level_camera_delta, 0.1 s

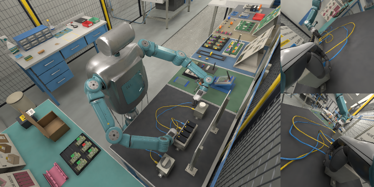R 97 1021 480, 10 98 18, 64 -20 74, 0, tips 18 39 106, 19 53 108, 7 44 64. L 309 1020 741, -15 98 -15, 61 21 76, 0, tips 17 -39 106, 19 -54 108, 7 -45 64. Base. Camera 1056, -9 74 66, 99 13 0

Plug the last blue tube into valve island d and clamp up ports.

R499500501500500500508t500489501i499512499m500499508 L499499501500500500508t500510501i498488499m500501505 B500500500
